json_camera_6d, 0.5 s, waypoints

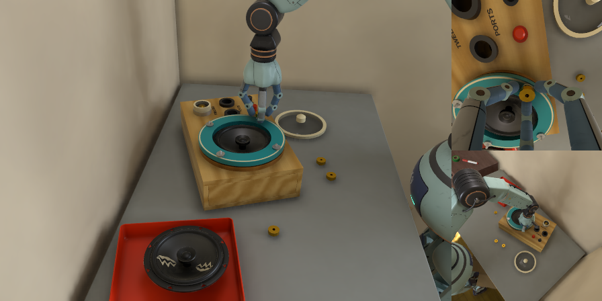R 88 -95 1096, 0 82 57, 86 30 -42, 29, tips 0 -22 146, 20 11 147, -19 11 147. Base. Camera 688, 1 -82 -58
{"arm": {"position": [0.088, -0.095, 1.096], "rotation": [0.516, -0.490, 0.702, 0.856, 0.298, -0.422], "gripper": 0.029, "thumb": [0.000, -0.022, 0.146], "index": [0.020, 0.011, 0.147], "middle": [-0.019, 0.011, 0.147]}, "base": [0.000, 0.000, 0.000]}

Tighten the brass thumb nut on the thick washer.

{"arm": {"position": [0.087, -0.095, 1.097], "rotation": [0.856, -0.293, 0.426, 0.516, 0.492, -0.701], "gripper": 0.006, "thumb": [0.000, -0.018, 0.147], "index": [0.014, 0.008, 0.146], "middle": [-0.014, 0.007, 0.146]}, "base": [0.000, 0.000, 0.000]}
